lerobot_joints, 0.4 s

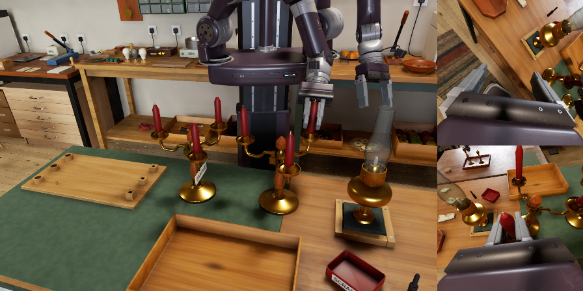R joints -60 31 36 89 -88 53 -32, 432 97 238, 80 -21 -56, -22 -97 5, 23. L joints 44 -19 59 129 -52 -26 -140, 300 314 236, 55 5 -83, 43 -87 24, 94. Torso joints 865. Base. Camera 1247 -93 633, -87 -8 -49, -6 100 -5
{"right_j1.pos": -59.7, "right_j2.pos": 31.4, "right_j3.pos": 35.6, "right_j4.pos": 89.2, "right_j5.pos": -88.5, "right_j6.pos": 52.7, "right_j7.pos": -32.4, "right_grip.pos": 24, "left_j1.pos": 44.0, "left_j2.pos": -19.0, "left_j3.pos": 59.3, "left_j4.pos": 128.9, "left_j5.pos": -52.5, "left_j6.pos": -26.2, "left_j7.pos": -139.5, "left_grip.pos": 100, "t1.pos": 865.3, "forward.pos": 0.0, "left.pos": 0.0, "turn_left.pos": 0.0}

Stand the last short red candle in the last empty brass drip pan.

{"right_j1.pos": -59.7, "right_j2.pos": 32.0, "right_j3.pos": 35.9, "right_j4.pos": 88.9, "right_j5.pos": -88.7, "right_j6.pos": 52.5, "right_j7.pos": -32.1, "right_grip.pos": 0, "left_j1.pos": 44.0, "left_j2.pos": -18.9, "left_j3.pos": 59.2, "left_j4.pos": 128.9, "left_j5.pos": -52.5, "left_j6.pos": -26.1, "left_j7.pos": -139.4, "left_grip.pos": 100, "t1.pos": 865.1, "forward.pos": 0.0, "left.pos": -0.1, "turn_left.pos": 0.0}
